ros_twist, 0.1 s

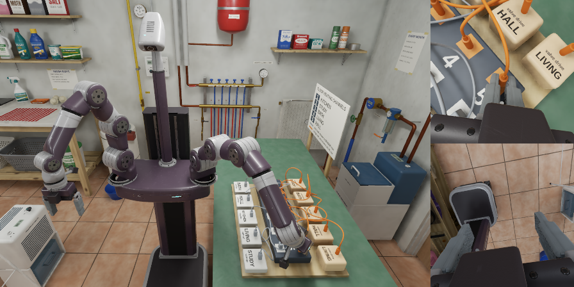R 285 -325 151, 0 0 -100, 0 -100 0, 94. L 380 555 79, -40 47 -79, 76 65 0, 12. Base. Camera 965 224 823, -88 2 -48, 1 100 1

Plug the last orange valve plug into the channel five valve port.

right_twist: {linear: {x: -0.003, y: 0.001, z: 0.001}, angular: {x: 0.00, y: 0.00, z: 0.00}}
right_gripper: {position: 0.094}
left_twist: {linear: {x: 0.012, y: 0.014, z: 0.000}, angular: {x: -0.04, y: 0.01, z: 0.04}}
left_gripper: {position: 0.000}
cmd_vel: {linear: {x: 0.000, y: 0.000}, angular: {z: 0.00}}
